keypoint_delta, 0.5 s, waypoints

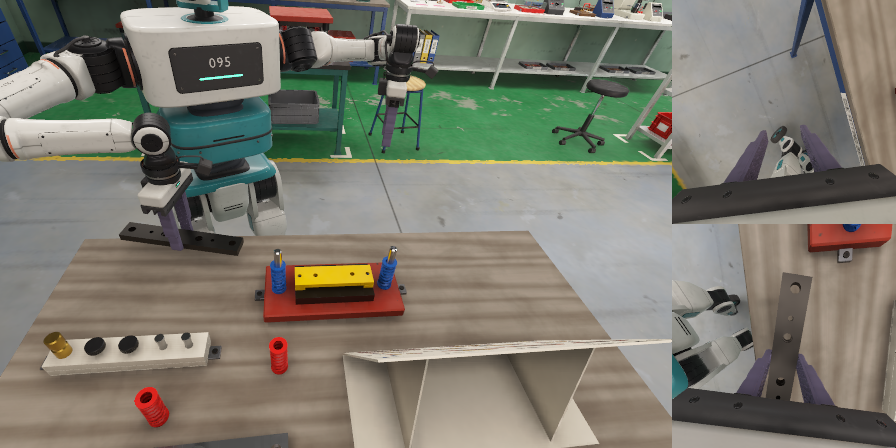R -314 578 590, 0 100 1, -11 1 -99, 45. L 182 466 937, 0 100 0, -10 0 -99, 60. Base. Camera 643, 5 66 75, 100 -7 0

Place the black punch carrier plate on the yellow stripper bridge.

R500383500501500487503500509 L500500501500500499500501499 B500500500
